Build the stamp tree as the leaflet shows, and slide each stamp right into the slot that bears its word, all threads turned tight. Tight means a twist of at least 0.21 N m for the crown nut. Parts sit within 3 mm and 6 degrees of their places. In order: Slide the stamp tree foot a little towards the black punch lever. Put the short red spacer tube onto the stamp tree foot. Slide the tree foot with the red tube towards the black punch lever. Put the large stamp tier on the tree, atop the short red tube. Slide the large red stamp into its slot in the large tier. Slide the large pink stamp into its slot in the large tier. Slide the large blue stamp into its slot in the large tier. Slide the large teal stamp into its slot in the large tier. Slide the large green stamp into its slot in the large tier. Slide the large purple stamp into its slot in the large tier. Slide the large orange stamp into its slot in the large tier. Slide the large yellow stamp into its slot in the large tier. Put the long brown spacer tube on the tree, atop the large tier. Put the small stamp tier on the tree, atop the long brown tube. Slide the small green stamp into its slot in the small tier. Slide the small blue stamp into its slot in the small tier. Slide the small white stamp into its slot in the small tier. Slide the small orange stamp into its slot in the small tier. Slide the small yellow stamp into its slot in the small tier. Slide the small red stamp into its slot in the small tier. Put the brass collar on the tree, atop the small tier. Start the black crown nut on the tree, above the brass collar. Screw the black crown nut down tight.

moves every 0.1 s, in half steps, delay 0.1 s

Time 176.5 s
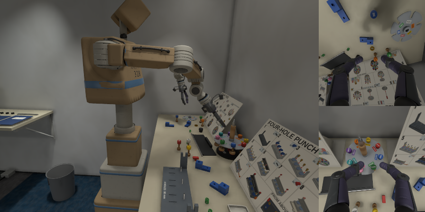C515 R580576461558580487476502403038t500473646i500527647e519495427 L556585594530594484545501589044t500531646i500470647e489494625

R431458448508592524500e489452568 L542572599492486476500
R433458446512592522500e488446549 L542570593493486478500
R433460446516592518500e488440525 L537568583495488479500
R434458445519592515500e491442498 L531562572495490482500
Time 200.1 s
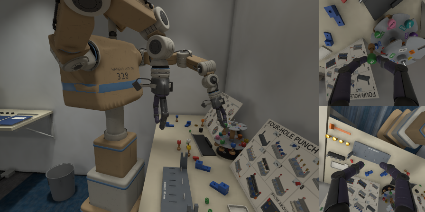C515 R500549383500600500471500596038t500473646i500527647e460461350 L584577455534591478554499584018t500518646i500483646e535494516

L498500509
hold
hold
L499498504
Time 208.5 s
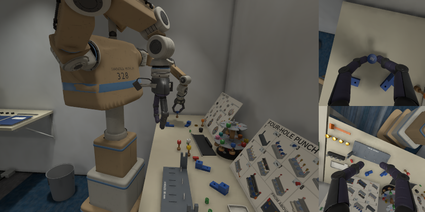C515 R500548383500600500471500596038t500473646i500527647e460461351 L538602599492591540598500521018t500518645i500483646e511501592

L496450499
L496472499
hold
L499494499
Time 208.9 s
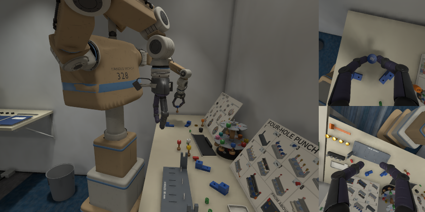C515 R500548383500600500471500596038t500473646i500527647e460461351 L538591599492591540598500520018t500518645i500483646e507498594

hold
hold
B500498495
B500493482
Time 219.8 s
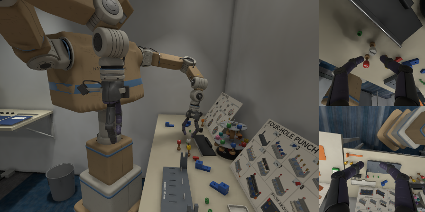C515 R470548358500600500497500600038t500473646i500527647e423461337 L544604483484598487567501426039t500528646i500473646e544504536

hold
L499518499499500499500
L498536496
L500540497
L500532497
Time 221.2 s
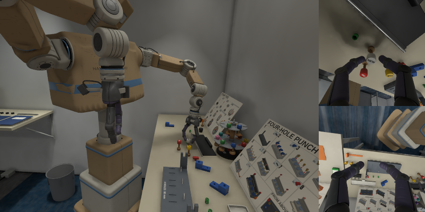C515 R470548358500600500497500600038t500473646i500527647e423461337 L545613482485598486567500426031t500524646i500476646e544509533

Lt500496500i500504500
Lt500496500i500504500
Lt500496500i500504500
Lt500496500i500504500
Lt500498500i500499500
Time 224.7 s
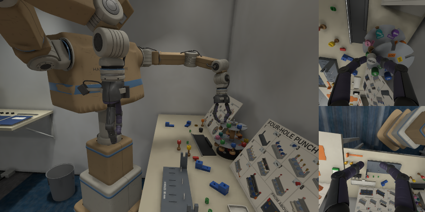C515 R470549358500600500497500600038t500473646i500527647e423461337 L589579476504598480598500520018t500517645i500482646e547494526

L511500497
L501498499
hold
hold
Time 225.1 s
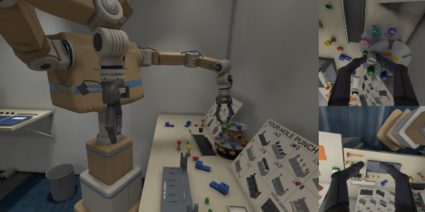C515 R470548358500600500497500600038t500473646i500527647e423461337 L592580475504598480598500520018t500517645i500482646e547495522

hold
Lt500491497i500514495
Lt500497499i500505499
Lt500501500i500499500
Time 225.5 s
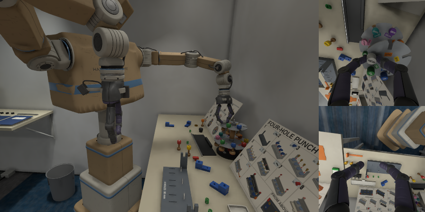C515 R470548358500600500497500600038t500473646i500527647e423461337 L592580475504598480598500520019t500517645i500482646e547495522

Lt500503500i500497500
Lt500505500i500495500
Lt500509500i500492500
Li500494500
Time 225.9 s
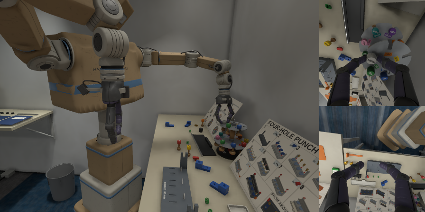C515 R470548358500600500497500600038t500473646i500527647e423461337 L592580475504598480598500520027t500521646i500478646e547495522

hold
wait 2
L496494502
L496484504500498500500
L496474513500494500500
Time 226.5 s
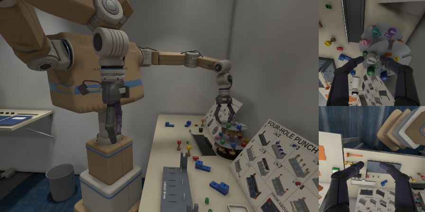C515 R470548358500600500497500600038t500473646i500527647e423461337 L592580476504598480598500520038t500528646i500473646e547495522

L495474544497480500500
L492482577496464499500
L490502605494452497500
L489520618494448497500
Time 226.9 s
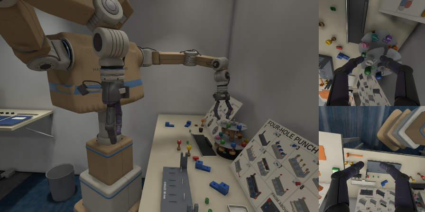C515 R470549358500600500497500600038t500473646i500527647e423461337 L591576484508597479594500534038t500528646i500473646e545493532

L490530621493446496500
L491532619494446495500
L491534619494444495500
L491534619494446495500
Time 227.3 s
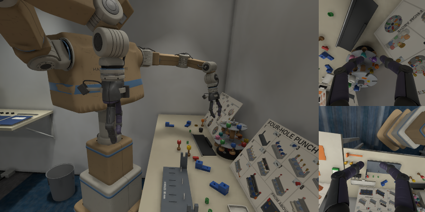C515 R470548358500600500497500600038t500473646i500527647e423461337 L590583512520596480571500571038t500528646i500473646e533498558

L491534619495446493500
L491534619498446493500
L491532616498446493500
L489534618497444492500
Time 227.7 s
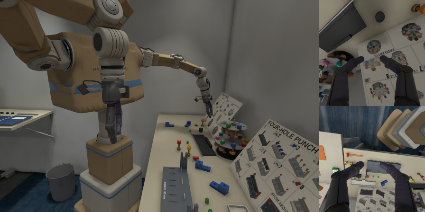C515 R470548358500600500497500600038t500473646i500527647e423461337 L589590535529595487542500591038t500528646i500473646e525499567

L491534616500446492500
L492532615500448492500
L493532605500452492500
L493532591501458493500
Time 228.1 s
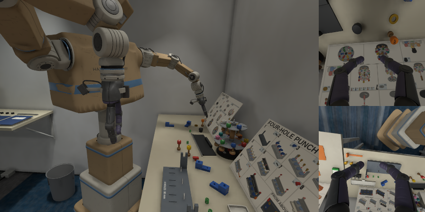C515 R470548358500600500497500600038t500473646i500527647e423461337 L588597560537593499503500600038t500528646i500473646e519498572

L494526560501470496500
L496518531501484496500
L496508513501494499500
L496500504
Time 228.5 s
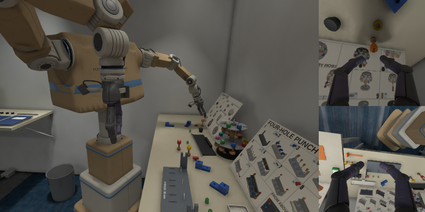C515 R470548358500600500497500600038t500473646i500527647e423461337 L588604574540591508481500598038t500528646i500473646e519500572

L496498502500498500500
hold
hold
hold
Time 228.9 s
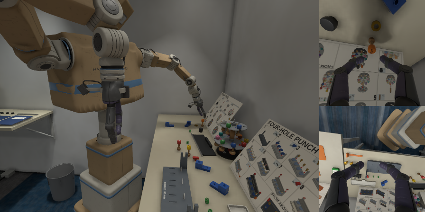C515 R470548358500600500497500600038t500473646i500527647e423461337 L588604575540591508479500598038t500528646i500473646e520500572

hold
hold
L497496497
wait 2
L499496499
hold
L497498500
L499514501
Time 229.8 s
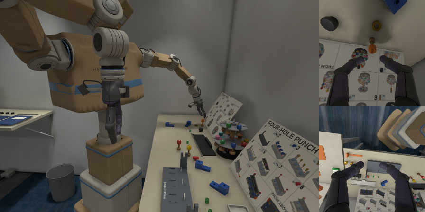C515 R470548358500600500497500600038t500473646i500527647e423461337 L588604575540591508479500598038t500528646i500473646e520500572

L497532503501502499500
L499536501
L497530500
L497518500
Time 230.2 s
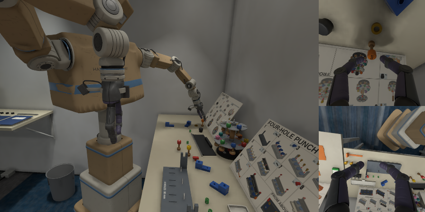C515 R470548358500600500497500600038t500473646i500527647e423461337 L588611575540591508480500598038t500528646i500473646e522504569

L497506500
hold
hold
Lt500496500i500504500
hold
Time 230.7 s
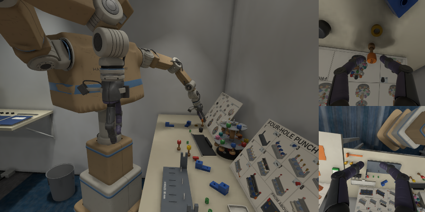C515 R470548358500600500497500600038t500473646i500527647e423461337 L588613575540591509480500598038t500528646i500473646e523506568

Lt500496500i500504500
Lt500496500i500504500
Lt500496500i500504500
Lt500496500i500504500
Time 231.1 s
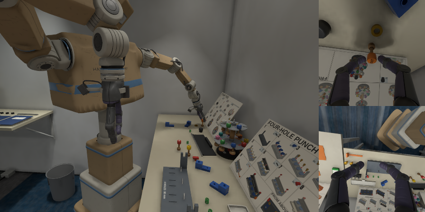C515 R470548358500600500497500600038t500473646i500527647e423461337 L588613575540591509480500598026t500521646i500479646e523506568

Lt500496500i500504500
Lt500496500i500504500
Lt500501500i500500501
Lt500496499i500507498
Lt500491496i500514494
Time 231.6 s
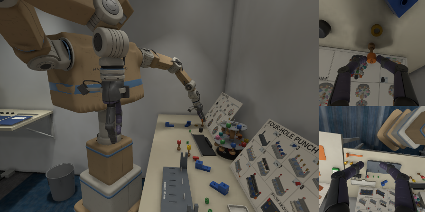C515 R470548358500600500497500600038t500473646i500527647e423461337 L588613575540591509480500598022t500519646i500481647e523506568

Lt500487495i500519492
L496494499
L496482499t500488496i500518493
L498466496499502499500
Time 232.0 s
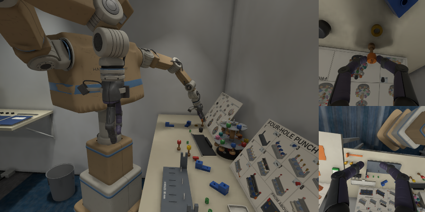C515 R470548358500600500497500600038t500473646i500527647e423461337 L588613575540591509480500598018t500518645i500483646e523505568

L499438483499508499500
L501416466500518500500
L505414439501536501500
L510420412500552500500
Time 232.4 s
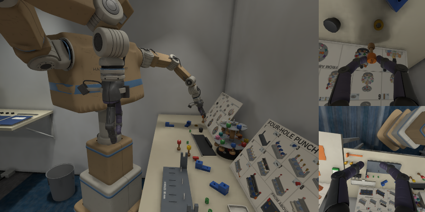C515 R470548358500600500497500600038t500473646i500527647e423461337 L589600570541591505489500599018t500517645i500483646e517498574

L515440395499560501500
L516454385499566501500
L519462376500570500500
L516464379500568500500
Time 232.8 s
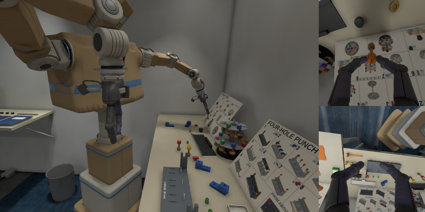C515 R470548358500600500497500600038t500473646i500527647e423461337 L591589550540591489528500596018t500517645i500483646e518497573

L516464379500568500500
L518464380500568500500
L518464380500568500500
L518464380500568500500e569498416
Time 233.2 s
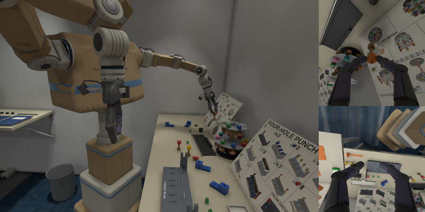C515 R470548358500600500497500600038t500473646i500527647e423461337 L595582524529591471571499571018t500517645i500483646e527499565

L516468385500564500500e570492404
L514474402500556500500e559490400
L505488429500540500500
L504496460501522499500
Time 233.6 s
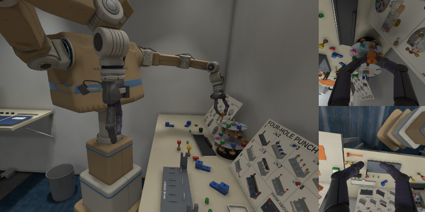C515 R470549358500600500497500600038t500473646i500527647e423461337 L599576499512591460596500528018t500517645i500483646e541498544

L499500483501510499500
L497498492500504500500
hold
hold
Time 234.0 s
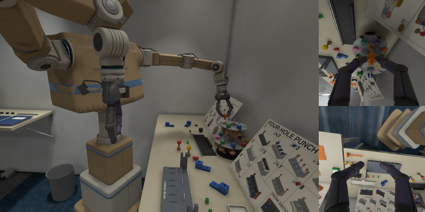C515 R470548358500600500497500600038t500473646i500527647e423461337 L600577495509591460598500521018t500517645i500483646e543498540

hold
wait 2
L494498500
hold
L494496500
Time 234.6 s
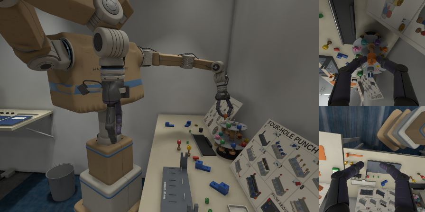C515 R470548358500600500497500600038t500473646i500527647e423461337 L600577495509591460598500521018t500517645i500483646e543498540

hold
hold
L499502480
L504508460
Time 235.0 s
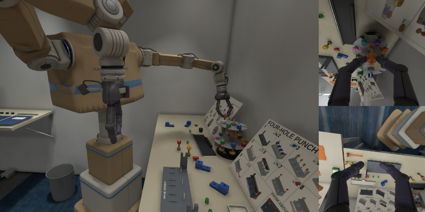C515 R470548358500600500497500600038t500473646i500527647e423461337 L600577495509591460598500521018t500517645i500483646e543498539

L504508455503500500500
L503504459
L500502465
L497502473
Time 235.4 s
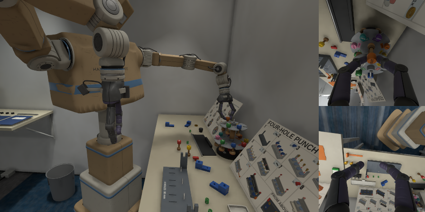C515 R470549358500600500497500600038t500473646i500527647e423461337 L601579487509592461598500521018t500517645i500483646e545499533

L497500486
L497498494
hold
hold
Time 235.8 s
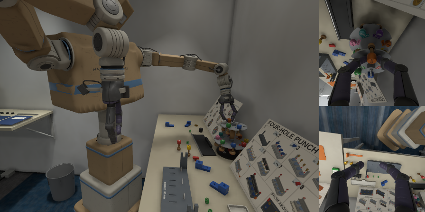C515 R470548358500600500497500600038t500473646i500527647e423461337 L601580483509592461598500521018t500517645i500483646e546500530

Lt500491496i500513495
Lt500497499i500505499
Lt500501500i500499500
L496494499t500503500i500497500
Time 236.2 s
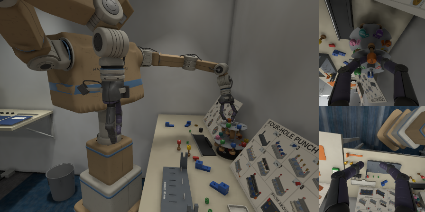C515 R470548358500600500497500600038t500473646i500527647e423461337 L602580483509592461598500521019t500518645i500482646e546500530

L494484500t500505500i500495500
L492470500501502501500t500509500i500492500
L476450502506508503500t500507500
L456438503511516502500
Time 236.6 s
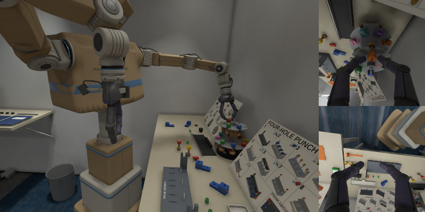C515 R470548358500600500497500600038t500473646i500527647e423461337 L601577483508592461598500521030t500524646i500477646e546498531

L425462507523530502500
L399500510533542503500e499474507
L387532508538548500500e501484499
L390550502537546498500e503486479
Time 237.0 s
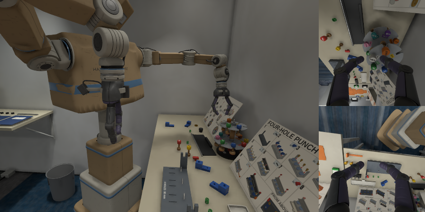C515 R470548358500600500497500600038t500473646i500527647e423461337 L587571485501597474600499501038t500528646i500473646e545492535

L392558488537546496500e511490453
L397558473536546493500e517498426
L403558457535546489500e517514396
L408556443535546486500e511528364
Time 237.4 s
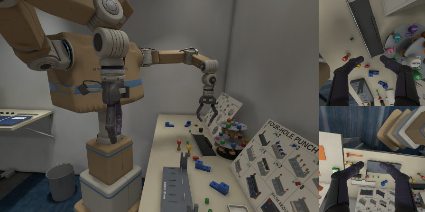C515 R470549358500600500497500600038t500473646i500527647e423461337 L566583483501600501595499467038t500528646i500473646e546490527

L412558430532546483500e494524335
L420556424529544480500e473530326
L432552429523538481500e455540342
L441548440518532484500e443544364
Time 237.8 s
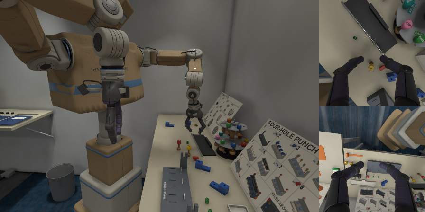C515 R470549358500600500497500600038t500473646i500527647e423461337 L549596470517596521579500438039t500528646i500473646e545495496

L462534462511522488500e454524411
L477522481505512494500e468514446
L491510495501506499500
L497504500
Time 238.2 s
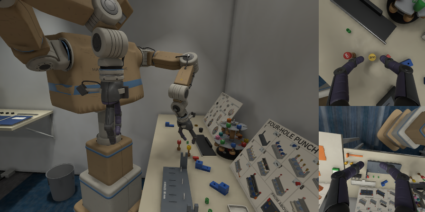C515 R469549358500600500497500600038t500473646i500527647e423461337 L540604461530592527567500426039t500528646i500473646e535502474

L499500501
hold
hold
hold
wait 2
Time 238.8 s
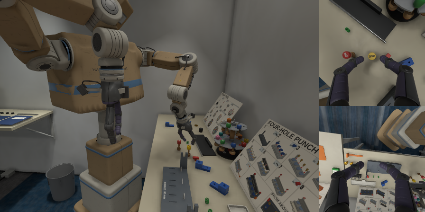C515 R470549358500600500497500600038t500473646i500527647e423461337 L540604461530592527566500425039t500528646i500473646e535502474

L502498504501500499500
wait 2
L499498504
hold
L500500503
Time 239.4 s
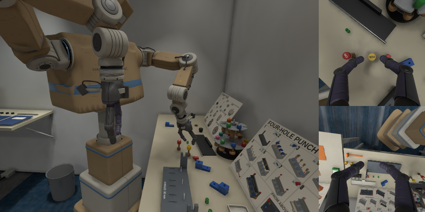C515 R470549358500600500497500600038t500473646i500527647e423461337 L540605461530591527566500425039t500528646i500473646e535502474

L502516504
L503532506497498500500
L502538504
L500534503
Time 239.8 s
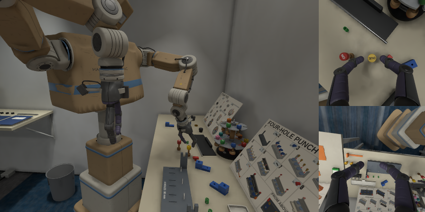C515 R470549358500600500497500600038t500473646i500527647e423461337 L541609462530592527567500426039t500528646i500473646e535505474

L499520501
L500506503
hold
hold
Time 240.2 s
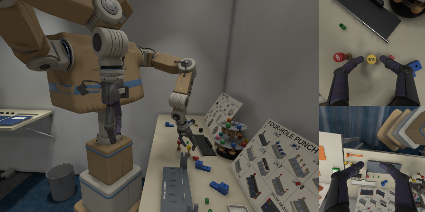C515 R470549358500600500497500600038t500473646i500527647e423461337 L541613462530592527567500426039t500528646i500473646e534509474

L499498501
hold
Lt500496500i500504500
hold
Li500504500
Lt500496500i500504500
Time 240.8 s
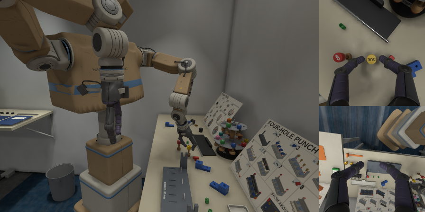C515 R470549358500600500497500600038t500473646i500527647e423461337 L541613462530592526567499426033t500525646i500475646e534509474

Li500504500
Lt500496500i500504500
Lt500496500i500504500
Li500504500
